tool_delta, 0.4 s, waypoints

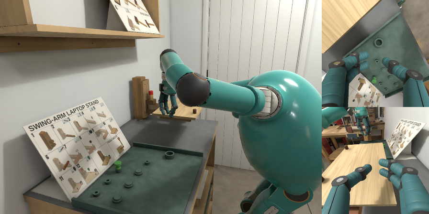R 81 270 1229, -33 27 -91, -94 1 34, 14, tips 0 -16 145, 12 15 146, -12 15 147. L 23 286 862, -3 100 3, 49 4 -87, 26, tips 0 23 145, 12 -21 146, -12 -21 147. Base. Camera 510, -1 29 96, 100 3 0

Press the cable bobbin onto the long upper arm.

R477482468499493501499t500500500i500501500m500500500 L351502572496500500520t500510500i500490500m500490500 B500500500
